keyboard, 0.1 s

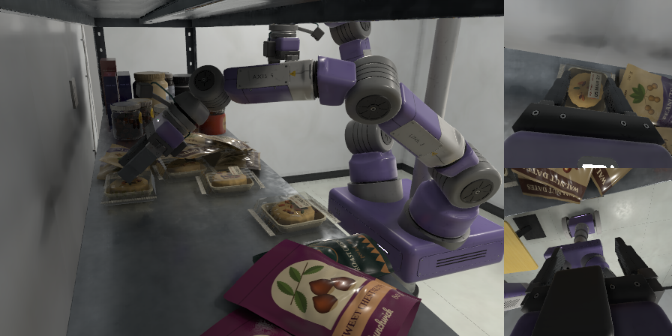R 76 137 984, 0 100 0, -32 0 95, 94. L -240 251 699, -72 65 -22, -30 0 96, 61. Camera 1549, 0 34 94, 100 -1 0

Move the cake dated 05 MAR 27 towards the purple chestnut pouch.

L> f1
